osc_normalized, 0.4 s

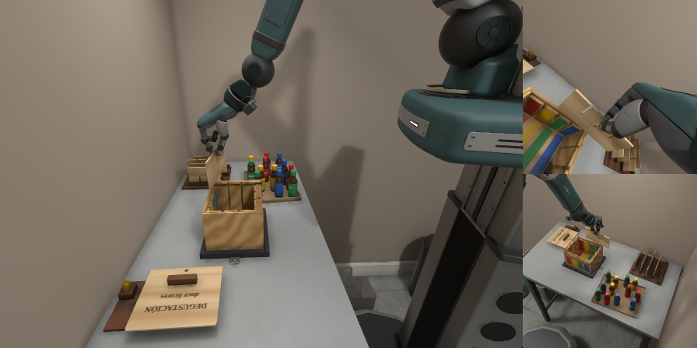R 595 26 1029, 6 -12 -99, 98 19 4, 0, tips 15 38 124, 16 54 126, 6 44 70. Base. Camera 300 606 1254, 25 -87 -42, -96 -27 -1

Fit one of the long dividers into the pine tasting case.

[-0.230, 0.233, -0.051, 0.060, -0.012, 0.047, 1.00, 0.000, 0.000, 0.000, 0.000, 0.000, 0.000, 0.000, 0.000, 0.000, 0.000, 0.000, 0.000]
